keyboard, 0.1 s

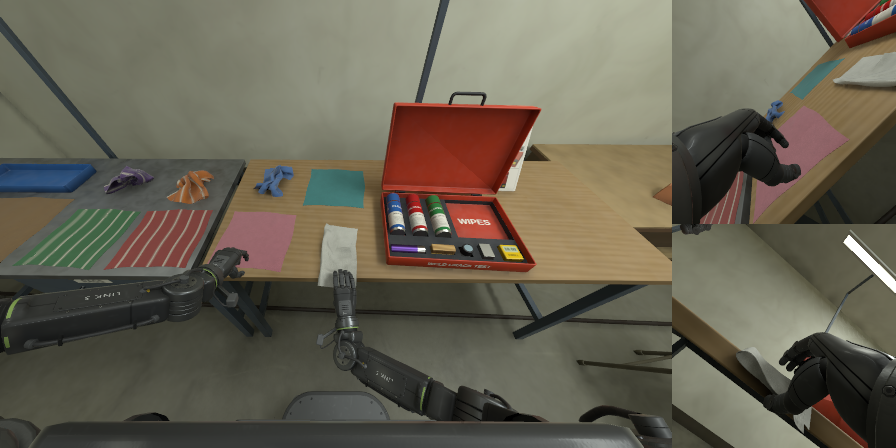R 6 641 325, -9 42 90, -4 -91 42, 44, tips 13 11 105, 18 67 105, 3 68 105, -11 68 102, -23 70 92. L -259 551 326, 5 94 34, -16 34 -93, 15, tips 13 -20 105, 13 -59 105, 5 -37 62, -8 -34 56, -18 -33 50. Base. Head 0 49. Camera 642, 0 75 66, 100 0 0

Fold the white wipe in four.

R> w2 L> x1
